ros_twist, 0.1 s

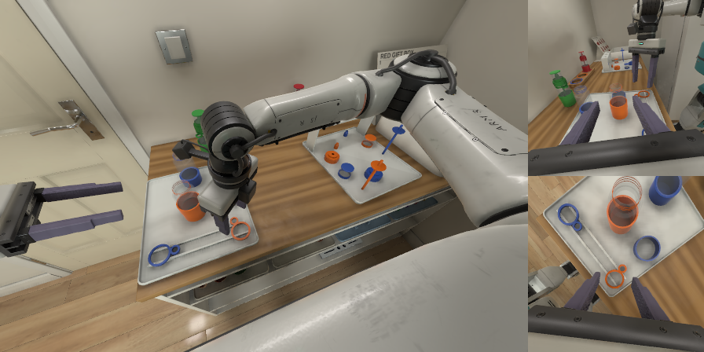R 371 -29 947, 9 8 -99, 70 -72 0, 68. L 452 202 1021, 14 -94 -32, -99 -15 0, 72. Base. Head -20 49. Camera 143 -27 1341, 62 -23 -75, -34 -94 0

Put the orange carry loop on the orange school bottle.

right_twist: {linear: {x: -0.017, y: -0.014, z: -0.036}, angular: {x: 0.00, y: -0.02, z: 0.07}}
right_gripper: {position: 0.068}
left_twist: {linear: {x: 0.000, y: 0.000, z: 0.000}, angular: {x: 0.00, y: 0.00, z: 0.00}}
left_gripper: {position: 0.072}
cmd_vel: {linear: {x: 0.000, y: 0.000}, angular: {z: 0.00}}
head: {pan: 0.00, tilt: 0.00}
